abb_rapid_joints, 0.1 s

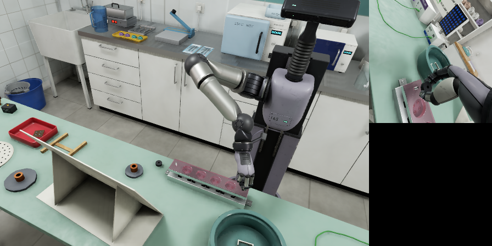R joints 129 47 51 122 79 43 -130, 471 -56 101, 0 -1 -100, 87 49 0, 19, tips 13 23 104, 20 55 105, 5 55 105, -8 36 47. Torso joints 728. Base. Camera 1069 -37 765, -73 -31 -61, -42 91 5
MoveAbsJ [128.9,47.2,51.4,122.2,78.7,42.7,-129.6], vmax, fine, tool0;
g_MoveTo 19.1;
Set_thumb [12.9,23.4,104.1];
Set_index [20.0,54.8,105.4];
Set_middle [4.9,55.5,105.2];
Set_ring [-8.4,35.9,47.0];
Set_torso [727.9];
Set_base [0.0,0.0,0.0];

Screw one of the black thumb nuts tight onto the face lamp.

MoveAbsJ [126.8,47.2,52.2,122.7,76.7,41.7,-129.2], vmax, fine, tool0;
g_MoveTo 4.4;
Set_thumb [12.9,31.4,102.1];
Set_index [19.0,50.8,104.4];
Set_middle [4.9,50.5,103.2];
Set_ring [-8.4,35.2,47.1];
Set_base [0.0,0.1,0.0];
